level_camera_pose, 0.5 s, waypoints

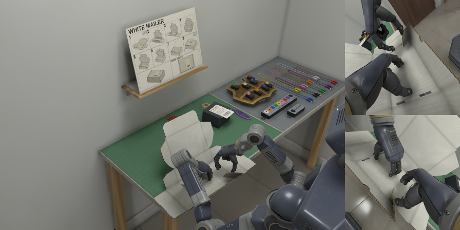R 244 1130 1170, 1 99 -12, -86 7 51, 50, tips 15 15 124, 23 80 126, 6 80 125, -10 40 66, -21 39 59. L 134 1174 1127, 0 100 2, -74 1 -67, 77, tips 15 1 124, 23 -92 125, 6 -91 124, -10 -40 65, -22 -39 59. Base. Camera 1952, 0 58 81, 100 -1 0
R561782543501599488414507551050t500500500i500500500m500500500r500500500l500500500 L534794532500600502426501433077t500500500i500500500m500500500r500500500l500500500 B500500500

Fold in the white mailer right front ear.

R566780553474596491415482550051t503499500i500499500r500500499 L534797531501600501426502433076t500498500i500499500m501498501
